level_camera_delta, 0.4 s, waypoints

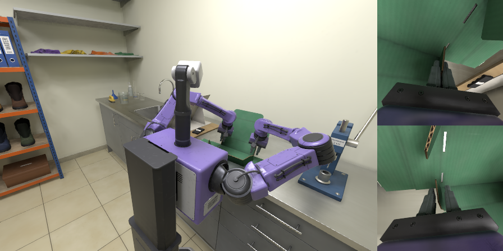R 413 527 897, 4 94 33, -88 -12 45, 25. L 248 528 1058, -5 93 36, -92 -18 35, 8. Base. Camera 579, 1 37 93, 100 -2 0

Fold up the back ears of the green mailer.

R480470480499501500511 L482498512478569476497 B500500501
